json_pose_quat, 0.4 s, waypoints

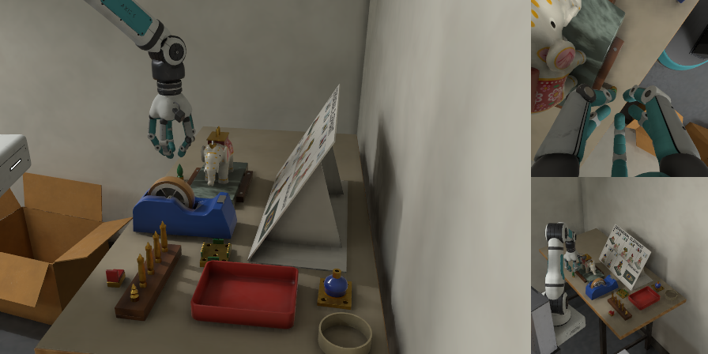R 460 360 94, 0 -1 -100, -82 57 0, 30, tips 0 -23 146, 22 -7 147, 13 19 147, -13 19 147, -22 -7 147. Camera 623 -812 547, 6 91 -41, 100 -6 1
{"arm": {"position": [0.460, 0.360, 0.094], "rotation": [0.001, 0.461, -0.887, 0.003], "gripper": 0.030, "thumb": [0.000, -0.023, 0.146], "index": [0.022, -0.007, 0.147], "middle": [0.013, 0.019, 0.147], "ring": [-0.013, 0.019, 0.147], "little": [-0.022, -0.007, 0.147]}}

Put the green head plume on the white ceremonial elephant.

{"arm": {"position": [0.468, 0.376, 0.069], "rotation": [-0.001, 0.414, -0.910, -0.002]}}
